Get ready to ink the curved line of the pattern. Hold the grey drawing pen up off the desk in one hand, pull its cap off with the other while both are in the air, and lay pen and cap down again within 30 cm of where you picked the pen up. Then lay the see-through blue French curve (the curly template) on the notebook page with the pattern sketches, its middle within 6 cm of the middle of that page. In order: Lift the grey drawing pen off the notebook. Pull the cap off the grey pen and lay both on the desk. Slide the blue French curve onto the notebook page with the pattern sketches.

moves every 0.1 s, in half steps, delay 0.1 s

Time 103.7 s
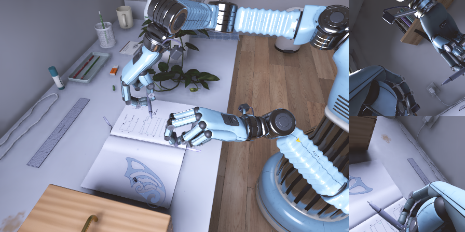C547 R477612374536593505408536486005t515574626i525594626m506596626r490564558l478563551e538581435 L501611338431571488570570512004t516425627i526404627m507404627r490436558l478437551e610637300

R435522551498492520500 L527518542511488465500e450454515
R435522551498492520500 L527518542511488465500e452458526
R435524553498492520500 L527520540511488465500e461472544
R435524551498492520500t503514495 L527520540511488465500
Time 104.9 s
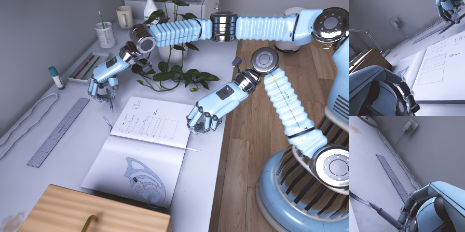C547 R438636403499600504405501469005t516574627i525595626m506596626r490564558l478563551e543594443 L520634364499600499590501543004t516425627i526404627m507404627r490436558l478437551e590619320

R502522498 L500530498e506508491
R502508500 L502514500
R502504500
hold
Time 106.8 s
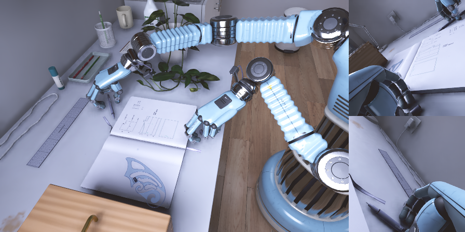C547 R438641403499600504405500469038t516558626i525612627m507614627r491563563l478561556e543596443 L520641364500600500590500544036t516439626i526387627m507386627r491437563l478439555e591620318

Ri501503501r500500503l501500502 Lt499497501i500499500r499499505l502501504
Rr499500503 Lt499496499
Rt500505498 Lt500494498r500500503l501499502
Rt500501499r499500502l501500502 Lt500502500r500500502l500499502
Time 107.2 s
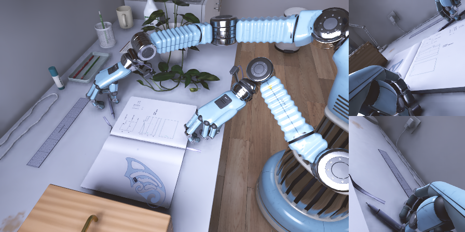C547 R438640403499600504405500469035t516563628i526614627m507615627r491563569l479561559e543596443 L520641364500600500590500543036t516438627i526386627m507386627r490437569l480440561e591620318

Rl501500502 Lt500500499
Rt500498500l501500502 Lt500501500
Rl501500502 Ll501500500
Ri500501500
Li500500501
hold
R500500500
R500484498 L500488500
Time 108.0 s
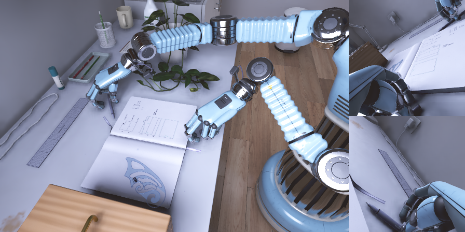C547 R438640403499600504405500469035t516564627i526615627m507615627r490563572l480561563e543596443 L520640364500600500590500543034t516436627i526386628m507386627r490437571l479440563e591620318

R500460498 L500474498
R508434489500496502500i500499500 L501452496e483464491
R519420473500492502500 L500436492500502500500e473438479
R536438452498486502500 L489438473500504502500i500500499e477432459
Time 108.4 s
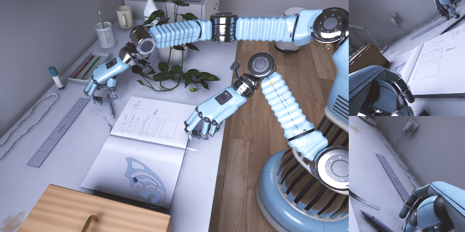C547 R438633402498600504405500468035t516564627i526615627m507615627r490563572l480561563e543593444 L520635363500600500590500543034t516437627i526386628m507386627r490437571l479440563e589616318

R552468430498478502500 L479452451500506502500e487438441
R558490419496474501500 L473472436500506502500e500446427
R561498416496474499500 L471488429499508504500e510464427
R560500418496474501500 L469498425499508504500e521486433
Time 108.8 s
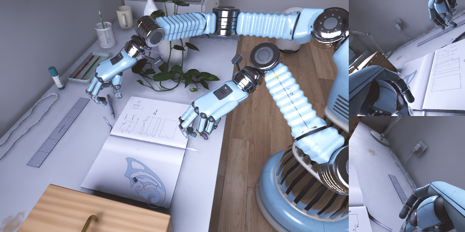C547 R448624388496600502411498454035t516564627i526615627m507615627r490563572l480561563e544590447 L516624354499600499592502540034t516437627i526386627m507386627r490437571l479440563e586602305

R563502416496474501500 L467502425499508504500e525498442
R563500416496474499500 L467502425499508504500e526506450
R561502416496472499500 L469504425499508504500e527514456
R561504416494472501500 L469504425499508506500
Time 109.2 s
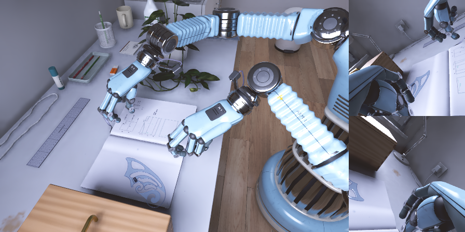C547 R462624370495600499422495438035t516564627i526614627m507615627r490563572l480561563e545592447 L508624337496600498594504534034t516437627i526386627m507386627r490437571l479440563e591601292

R560502418494474501500 L469506427499508506500
R557512423496476501500 L473518436499506504500
R550526430496478501500 L481536450499504504500
R535538454498484500500 L487538471
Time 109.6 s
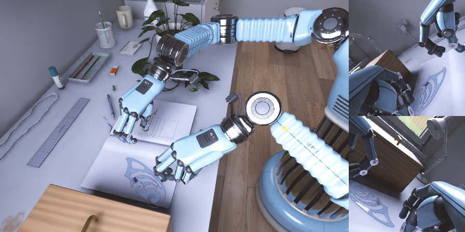C547 R475625351494600495436492424035t516564627i526614627m507615627r490563572l480561563e543596443 L501627322493600498596507528034t516437627i526386627m507386627r490437571l479440563e597603284

R516540481 L496534489
R505526495498498500500 L500520500
R502510500
hold
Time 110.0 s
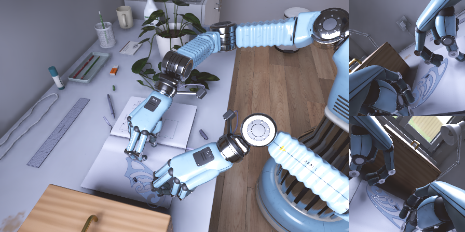C547 R479633345495600493442491419035t516564627i526614627m507615627r490563572l480561563e543601441 L500634318492600498596508527034t516437627i526386627m507386627r490437571l479440563e599607283

hold
R500500500
Rt510505500i501510502m500503501
Rt538523491i502532502m500524507r500499513l500500502
Rt552542472i503569481m500558502r497534552l498511531
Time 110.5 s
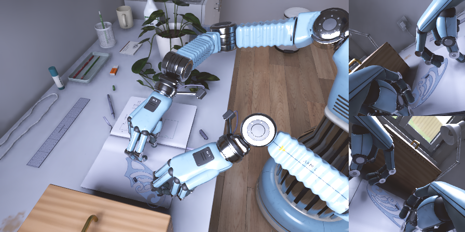C547 R479633345495600493442491419035t519564627i526617628m507615628r490563572l480561563e543601441 L500634318492600498596508527034t516437627i526386627m507386627r490437571l479440563e599607283

Rt541554451i502572464m498585476r490599551l487553550
Rt508553444i500547467m498570464r491635503l478605518
Rt488536461m498542464r494606464l477601482
Rt489515484i500508488m499511487r500539474l487551476
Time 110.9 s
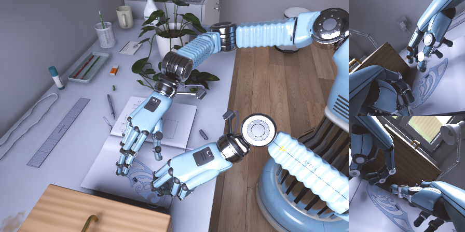C547 R479633345495600493442491419061t575621580i529695600m505701612r482656629l471616613e543601441 L500634318492600498596508527034t516437627i526386627m507386627r490437571l479440563e599607283

Rt493504498i501503496m499498503r500507492l499510490
Rt495496509i503494509m500456536r501479520l501495505
Rt489491516i503477528m501386532r505414532l506459525
Rt481486519i502471531m501360476r509368493l517407511
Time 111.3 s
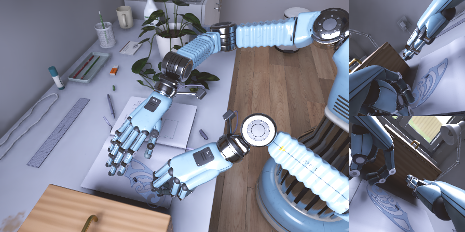C547 R479633345495600493442491419048t560637566i530700594m504702611r481694603l458667589e543601441 L500634318492600498596508527034t516437627i526386627m507386627r490437571l479440563e599607283

Rt478488512i501478520m501399439r508390444l520400470
Rt485491506i500487509m501464442r504448438l506435446
Rt494495503i500493505
Rt497497503i500496503m500500491r500499492l505499488
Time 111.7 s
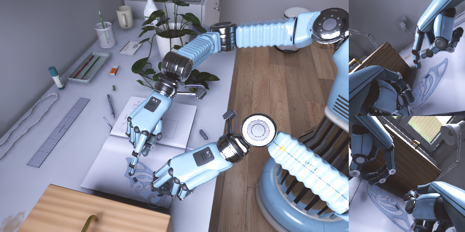C547 R479633345495600493441491419000t537623584i532671624m506562578r491559574l475558573e543601441 L500634318492600498596508527034t516437627i526386627m507386627r490437571l479440563e599607283

Rt498498501r500500494l502501495
Rt499499502m500500498r500501496l501500498 Lt510495500i501491502m500497501r500500501
Rt500499499r500500497 Lt538477491i502463500m501476507r500500514l500500502
Rr500500499l501500499 Lt552458472i503435485m500437499r496466553l498491529
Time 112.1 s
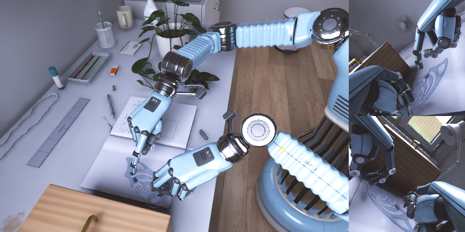C547 R479633345495600493442491419000t534619586i532667627m506562569r491558564l479558557e543601441 L500634318492600498596508527035t519436627i526384628m507385628r490437572l479440563e599607283

Lt541445451i502427463m498411472r489400550l487447550
Lt508447444i501450462m497429462r490365503l478401526
Lt488464461m498466472r494394464l477397482
Lt489485483i500494490m499491489r501462474l487445474
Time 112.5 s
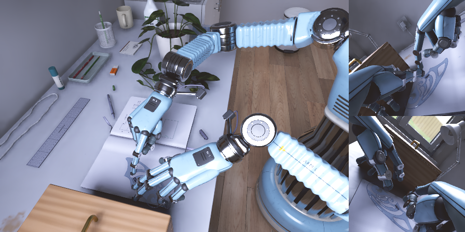C547 R479633345495600493442491419000t535619585i532667627m506562569r491558563l479557556e543601441 L500634318492600498596508527063t575378580i529303598m505295609r481343629l470387614e599607283

Lt492496497i500501502m500504505r501494492
Lt496504509i502508511m500549536r502522521l501503503
Lt491509516i503522527m501619528r505582532l506541525
Lt483514519i503527529m501635475r509630495l517594512
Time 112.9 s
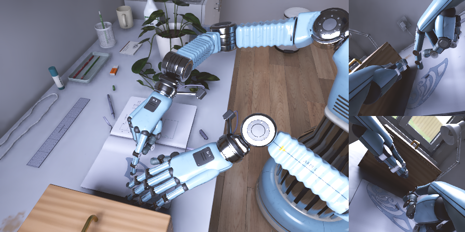C547 R479633345495600493442491419000t535619585i532667627m506562569r491558563l479558556e543601441 L500634318492600498596508527047t560363565i530300594m505300613r482306604l457332588e599607283

Lt478513514i502521521m501593434r508611448l520602470
Lm500533444r504554437l506566450
Lt493505503i499509506
Lt497503502m500500497l505501488
